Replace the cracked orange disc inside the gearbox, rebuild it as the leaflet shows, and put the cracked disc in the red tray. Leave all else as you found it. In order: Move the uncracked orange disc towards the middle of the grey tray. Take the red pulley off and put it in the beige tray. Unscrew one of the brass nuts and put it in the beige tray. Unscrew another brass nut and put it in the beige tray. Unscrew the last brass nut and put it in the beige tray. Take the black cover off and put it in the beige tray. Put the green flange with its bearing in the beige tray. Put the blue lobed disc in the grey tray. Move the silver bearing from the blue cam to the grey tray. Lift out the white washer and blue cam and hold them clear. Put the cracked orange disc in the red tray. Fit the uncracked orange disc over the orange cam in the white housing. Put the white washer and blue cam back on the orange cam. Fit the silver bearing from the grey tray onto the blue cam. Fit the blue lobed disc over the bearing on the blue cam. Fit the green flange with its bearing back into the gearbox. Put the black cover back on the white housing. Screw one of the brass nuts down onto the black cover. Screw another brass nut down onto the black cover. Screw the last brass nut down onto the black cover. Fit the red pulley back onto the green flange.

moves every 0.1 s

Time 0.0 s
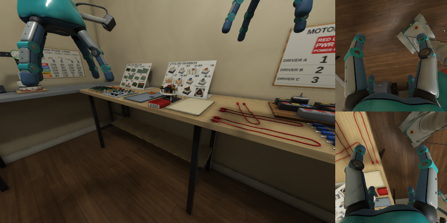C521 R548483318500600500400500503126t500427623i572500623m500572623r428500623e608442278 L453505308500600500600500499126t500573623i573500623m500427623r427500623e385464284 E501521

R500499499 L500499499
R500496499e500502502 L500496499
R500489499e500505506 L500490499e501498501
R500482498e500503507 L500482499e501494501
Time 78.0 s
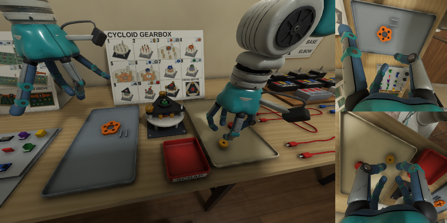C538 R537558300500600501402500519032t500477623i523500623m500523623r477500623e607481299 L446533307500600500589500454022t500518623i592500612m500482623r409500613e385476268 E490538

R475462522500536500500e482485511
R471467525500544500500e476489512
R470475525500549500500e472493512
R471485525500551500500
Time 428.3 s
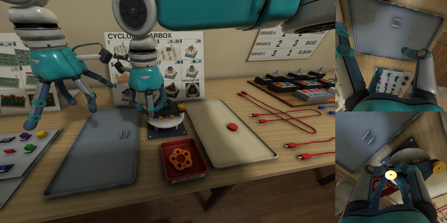C538 R487553314500600501596500529022t500482623i517500623m500518622r482500623e559492305 L446542307499600500591501459062t500537623i596500608m500462623r405500610e386481268 E490538

R501499499500461499500t500498500i503500500m500503500r498500500
R500499499500452500500
R500499499500450500500t500500499i501500500m500501500e499491502
R500498499500450500500m500499500
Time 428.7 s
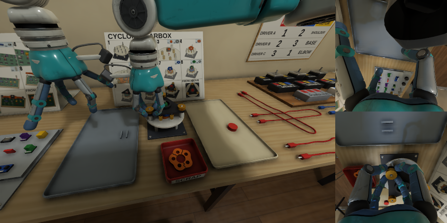C538 R487553314500600501562500579025t500481623i520500623m500519622r481500623e559490306 L446542307499600500591501459062t500537623i596500608m500462623r405500610e386481268 E490538

R500498499500449500500
R501499501501449500500r502500499
R500499503501449500500m500496499r504500497
R500500507501448500500m500492498r505500497e498491502
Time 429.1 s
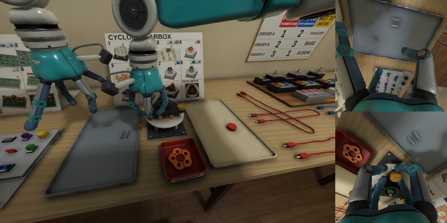C538 R487553311500600499490501600035t500481623i520500623m500529623r476500625e558488307 L446542307499600501591501459062t500537623i596500608m500462623r405500610e385482269 E490538

R499500511502452500500m500486497r506500496
R497500515503469500500m500479496r506500496
R497502505499487499500t500499500m500489498r501500499
R500498498500496500500m500499500r498500501
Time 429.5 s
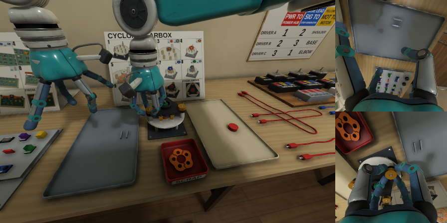C538 R487553314500600500447500585024t500480623i520500623m500517621r482500621e558485307 L446542307499600500591501459062t500537623i596500608m500462623r405500610e386481267 E490538

Rm500502501
R500499499500500500500t500503501i497500501m500503502r500500502
R500499499500502500500t500504501i496500501m500502501r502500501
R501499499500505500500t500504500i496500500r503500501
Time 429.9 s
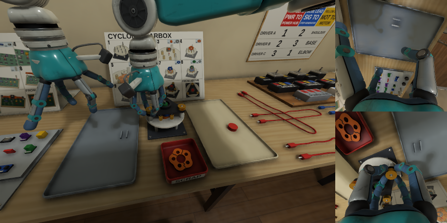C538 R486553314500600501448499586024t500482624i518500624m500520623r481500623e558485307 L446542307499600500591501459062t500537623i596500608m500462623r405500610e386481268 E490538

R501499499500520500500t500500499i499500499r504500500
R500499499500535500500i500500499r504500500
R501500499500543500500t500505498i493500497m500493498r505500498
R500500499500545501500t500512495i483500492m500485493r513500493
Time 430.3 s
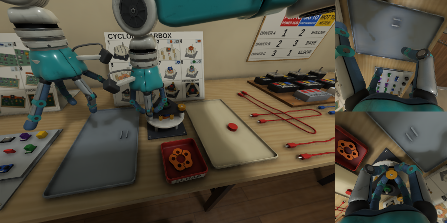C538 R487553314500600500489500599025t500482623i519500623m500520623r484500623e558487306 L446542307499600500591501459062t500537623i596500608m500462623r405500610e386481268 E490538

R500500499500546501500t500517492i474500486m500477488r521500488e501505499
R500499500500547500500t500517491i473500484m500478487r522500486
R500499500500546500500t500514493i477500488m500482491r518500490
R500499500500543500500t500515492i475500486m500480489r520500488
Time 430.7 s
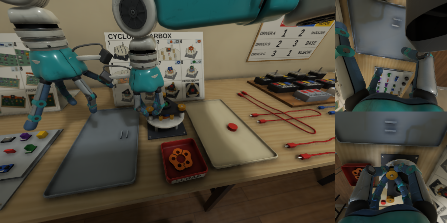C538 R486553313500600500562500578019t500485622i517500623m500517622r485500622e559490306 L446542307499600500591501459062t500537623i596500608m500462623r405500610e386481268 E490538

R500498501501527500500t500516491i474500484m500479488r521500487
R501499501501510500500
hold
R501498501
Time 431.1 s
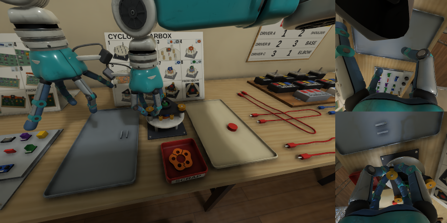C538 R486553313500600501574500567019t500485622i517500623m500517622r485500622e559491306 L446542307499600500591501459062t500537623i596500608m500462623r405500610e386481268 E490538

R501498501500502500500
R501499501500513500500
R501499501500523500500e500500500
R501499501500518500500
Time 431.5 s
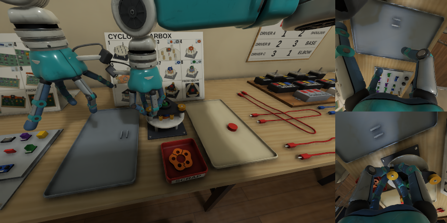C538 R486553313499600500587501550019t500487622i518500623m500519622r485500622e559491306 L446542307499600500591501459062t500537623i596500608m500462623r405500610e386481268 E490538

hold
Rt500513493i474501484r520501488
hold
R503499502501504499500
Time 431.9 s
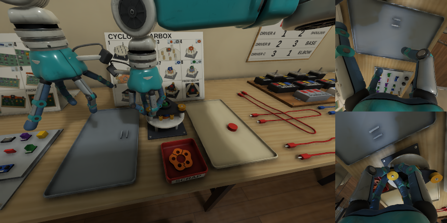C538 R486553313499600500588501548019t500487622i518500623m500520622r485500622e559491306 L446542307499600500591501459062t500537623i596500608m500462623r405500610e386481268 E490538

R503499502500517499500i473501484r520501489
R504499502500528499500t500512493i473502484r520502489
R505499502500521499500i473502484r520502489
R506500502500509499500t500509494i473502483r519502489
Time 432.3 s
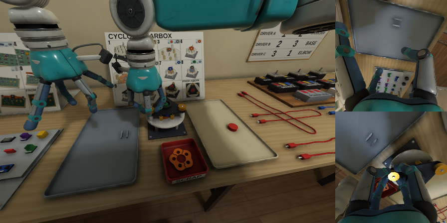C538 R485553313499600500597501523019t500490621i517500624m500523623r486500622e559493305 L446542307499600500591501459062t500537623i596500608m500462623r405500610e386481268 E490538

Rt500508495i473503483m501473486r519503489
Ri473503482m501472486r519504489
Rt500506497i479502488m501478491r514502492
R507500501500500498500t500502499i492501497m500492498r505501498
R507500501500496498500t500499500i501500500m500501500r499500500
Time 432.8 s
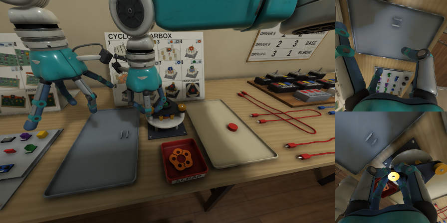C538 R485553313499600500597501524021t500489621i518500624m500523623r485500622e558493305 L446542307499600500591501459062t500537623i596500608m500462623r405500610e386481268 E490538

R507500502501480499500t500498500i502500500m500502500r498500500
R507500502501463499500t500498500i503500500m500503500r497500500
R504500501500453499500m500504500
R502500500500449499500t500502498i502500500r500500499e498490503
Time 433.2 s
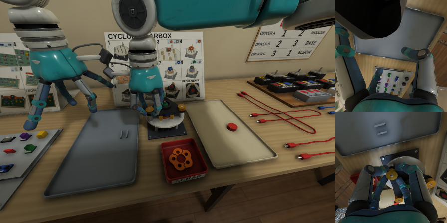C538 R486553313500600500570500572027t500484622i521500624m500524622r482500622e559491306 L446542307499600500591501459062t500537623i596500608m500462623r405500610e386481268 E490538

R502499500500448499500m500504500
R502499500500448499500t500503497m500504501
R501499502501448500500
R501499501500448500500t500503498
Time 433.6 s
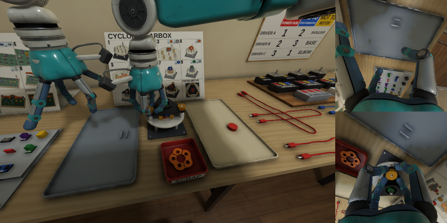C538 R486553313500600501509499600030t500484621i521500624m500527623r482500622e558488306 L446542307499600500591501459062t500537623i596500608m500462623r405500610e386481268 E490538

R501499500500449499500t500504498e499493501
R500499500500452500500t500504498m500501501
R500499500500470500500t500505498
R500499501500489500500m500497500
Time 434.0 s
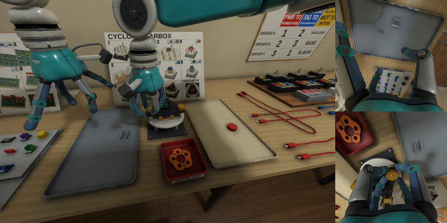C538 R487553313500600500448500585030t500485620i521500624m500528623r482500622e558486307 L446542307499600500591501459062t500537623i596500608m500462623r405500610e386481268 E490538

R500498501m500494500
Rm500493499
Rt500496502i493500499m500496500r497500502
R500498501501501500500t500495502i492500499m500495500
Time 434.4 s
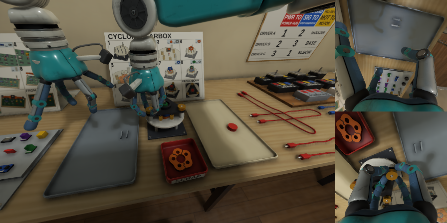C538 R487553313500600500447500585024t500485621i520500624m500522623r481500622e558486307 L446542307499600500591501459062t500537623i596500608m500462623r405500610e386481268 E490538

R500499501501505500500m500495500r497500501
R500499499500520500500i498500499m500495500
R501499499500535501500t500499501m500497500
R502500500500543500500t500505498i488500494m500490495r509500496e501502500
